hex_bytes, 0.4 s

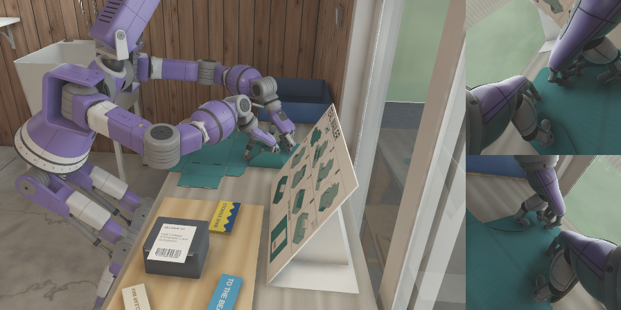R 96 645 1183, -9 100 -1, 98 9 17, 30, tips 16 16 107, 16 77 107, 6 44 74, -10 40 66. L 168 642 1261, -3 100 2, -70 -3 72, 29, tips 16 -17 106, 16 -78 107, 6 -43 74, -10 -40 66. Base. Camera 646, 0 47 88, 100 -1 0

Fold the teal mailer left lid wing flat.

81679A6D18037FD7E4A1D80080080080080080080080080080080080078E8C36CD84B79A964D9680779780B80886E801800800800800800800800800800
